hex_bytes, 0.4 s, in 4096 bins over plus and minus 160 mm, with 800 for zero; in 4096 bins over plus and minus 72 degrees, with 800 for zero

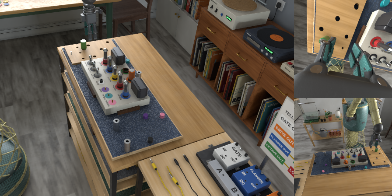R -248 922 1548, 1 100 0, 43 -1 -90, 51. Base. Camera 1096, 6 67 74, 100 -8 0

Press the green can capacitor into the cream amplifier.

6D94AA9B78008008008C4800800800
